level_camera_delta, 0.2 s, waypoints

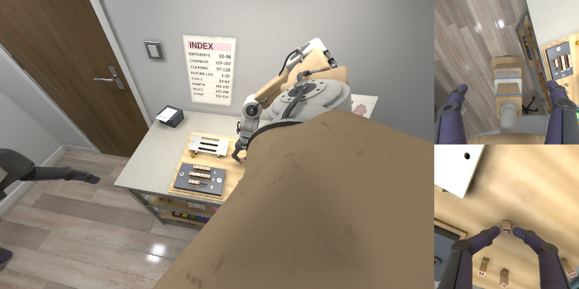R 126 650 451, 0 100 0, 96 0 27, 20, tips 0 -19 145, 0 18 146. L -289 290 87, 0 100 0, 50 0 87, 126, tips 0 75 146, 0 -74 147. Base. Head -60 50. Camera 698, 0 77 64, 100 0 0

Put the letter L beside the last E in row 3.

R500502500501500500499t500500500i500500500 L500500500500500500500 B500500500 E501500
